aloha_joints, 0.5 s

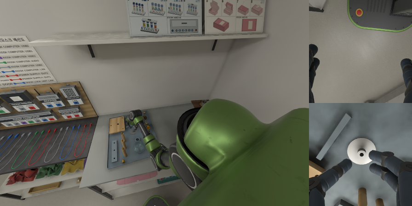R joints 16 18 85 20 -69 148, 625 -336 818, 0 0 -100, -97 -26 0, 27, tips 0 -22 145, 12 21 147, -12 21 146. L joints -1 -55 130 0 -108 0, 74 221 742, 12 0 -99, -99 0 -12, 126, tips 0 75 145, 12 -74 147, -12 -74 147. Torso joints 601. Base. Head -47 41. Camera 89 -62 1616, 52 -55 -65, -73 -68 0
[-0.009, -0.959, 2.269, 0.002, -1.883, 0.006, 1.00, 0.000, 0.075, 0.145, 0.012, -0.074, 0.147, -0.012, -0.074, 0.147, 0.272, 0.314, 1.492, 0.358, -1.199, 2.582, 0.21, 0.000, -0.022, 0.145, 0.012, 0.021, 0.147, -0.012, 0.021, 0.146, 0.601, 0.000, 0.000, 0.000, -0.817, 0.710]

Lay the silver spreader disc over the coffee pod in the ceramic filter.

[-0.009, -0.959, 2.269, 0.002, -1.883, 0.006, 1.00, 0.000, 0.075, 0.145, 0.012, -0.074, 0.147, -0.012, -0.074, 0.147, 0.272, 0.309, 1.402, 0.373, -1.113, 2.544, 0.21, 0.000, -0.023, 0.145, 0.012, 0.022, 0.147, -0.012, 0.021, 0.146, 0.601, 0.000, 0.000, 0.000, -0.816, 0.710]
